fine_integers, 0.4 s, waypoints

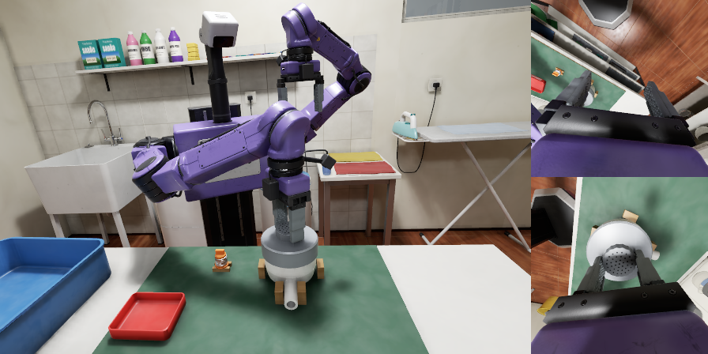R 557 27 986, 0 -1 -100, 99 13 0, 54. L 311 179 1192, 0 0 -100, 0 100 0, 94. Base. Camera 1030 -159 1281, -90 28 -33, 32 95 -7
55668,2657,98576,20738,23555,-82,5420,31077,17896,119216,11,-31415,8,9400,0,0,0

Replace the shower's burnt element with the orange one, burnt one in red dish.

55674,2695,98555,20782,23614,-23,6620,31080,17931,119206,10,-31416,11,9400,2,1,0
